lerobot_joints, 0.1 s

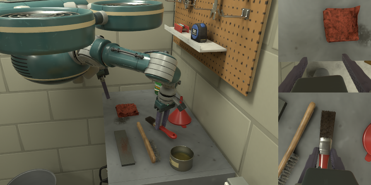R joints 48 89 -80 112 85 -54 -50, 238 -339 49, 6 16 -98, 95 -31 0, 27. L joints 74 25 -96 115 62 -75 54, 288 16 88, 15 -17 -97, -65 -76 4, 80. Torso joints 684. Camera -524 -761 615, 74 52 -43, 58 -82 0
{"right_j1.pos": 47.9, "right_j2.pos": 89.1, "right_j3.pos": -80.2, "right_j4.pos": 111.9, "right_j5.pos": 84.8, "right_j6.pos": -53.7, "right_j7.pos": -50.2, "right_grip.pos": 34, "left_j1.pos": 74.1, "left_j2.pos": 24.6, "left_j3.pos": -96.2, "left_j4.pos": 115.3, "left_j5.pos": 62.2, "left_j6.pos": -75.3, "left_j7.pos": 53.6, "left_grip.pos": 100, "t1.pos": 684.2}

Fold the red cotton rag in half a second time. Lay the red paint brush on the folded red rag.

{"right_j1.pos": 48.4, "right_j2.pos": 89.9, "right_j3.pos": -79.4, "right_j4.pos": 112.7, "right_j5.pos": 85.8, "right_j6.pos": -54.9, "right_j7.pos": -50.5, "right_grip.pos": 0, "left_j1.pos": 74.1, "left_j2.pos": 24.6, "left_j3.pos": -96.2, "left_j4.pos": 115.3, "left_j5.pos": 62.2, "left_j6.pos": -75.3, "left_j7.pos": 53.6, "left_grip.pos": 100, "t1.pos": 684.2}
